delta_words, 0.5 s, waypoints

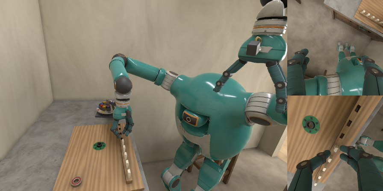R -69 399 559, 1 100 0, 70 -1 72, 22, tips 0 -20 146, 12 19 147, -12 19 147. L 279 106 353, 0 100 0, -60 0 80, 126, tips 0 75 145, 12 -74 147, -12 -74 147. Base. Camera 1286, 3 34 94, 100 -8 0

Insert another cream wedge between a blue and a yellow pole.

R down 29 away 2 cw 1 close 5t500502499i500497500m500496500 L right 0 B500500500
